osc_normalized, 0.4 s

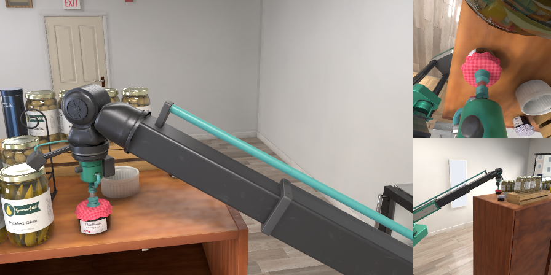R 891 382 1466, 3 2 -100, 98 -19 3, 0. Camera 350 789 1789, 54 -79 -28, -82 -57 0

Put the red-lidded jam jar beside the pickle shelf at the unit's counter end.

[-0.014, -0.050, 0.117, -0.001, -0.023, 0.000, 1.00]
